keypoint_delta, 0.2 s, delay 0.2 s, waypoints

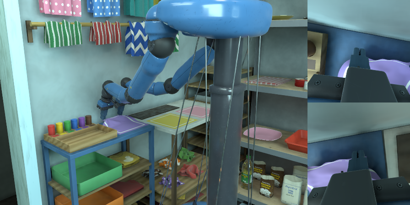R -233 540 1889, -25 94 23, 68 0 73, 2. L -330 539 1786, -25 94 24, 68 0 73, 2. Base. Camera 1323, 0 24 97, 100 1 0

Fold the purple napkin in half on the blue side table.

R509482491503502491508502498 L510482491501502493507502500 B500500500
